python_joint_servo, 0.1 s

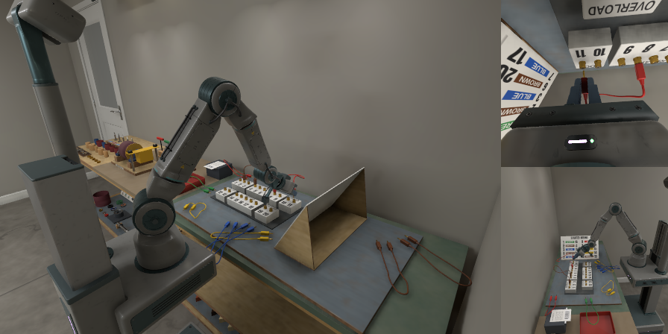R joints 28 31 15 124 -7 -23 -7, 625 -120 103, 75 -6 -65, 7 100 -1, 12. Torso joints 488. Base. Camera -260 -674 629, 69 62 -36, 65 -75 -4
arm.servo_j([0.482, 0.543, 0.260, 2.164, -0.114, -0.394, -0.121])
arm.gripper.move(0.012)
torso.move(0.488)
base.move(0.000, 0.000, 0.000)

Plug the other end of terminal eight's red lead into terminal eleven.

arm.servo_j([0.482, 0.546, 0.260, 2.162, -0.115, -0.395, -0.122])
arm.gripper.move(0.000)
